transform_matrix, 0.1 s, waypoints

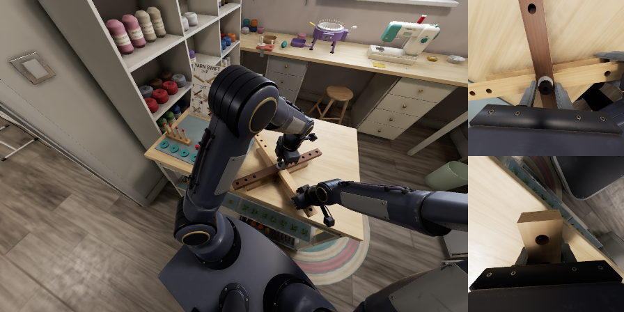R 384 -21 25, 13 23 -97, -87 49 0, 44. L 458 109 104, -1 0 -100, -69 -72 0, 36. Base. Head 37 54. Camera 31 45 673, 47 36 -81, 61 -80 0
right matrix: -0.474 -0.871 0.126 0.384 -0.840 0.491 0.229 -0.021 -0.262 0.003 -0.965 0.025; gripper: 0.044
left matrix: 0.723 -0.691 -0.010 0.458 -0.691 -0.723 0.004 0.109 -0.010 0.003 -1.000 0.104; gripper: 0.036
base: 0.000 0.000 0.000
head: 0.651 0.936

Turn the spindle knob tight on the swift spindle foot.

right matrix: -0.478 -0.869 0.125 0.384 -0.839 0.495 0.226 -0.021 -0.259 0.003 -0.966 0.025; gripper: 0.034
left matrix: 0.719 -0.695 -0.009 0.458 -0.695 -0.719 0.005 0.110 -0.010 0.002 -1.000 0.104; gripper: 0.000
head: 0.641 0.935
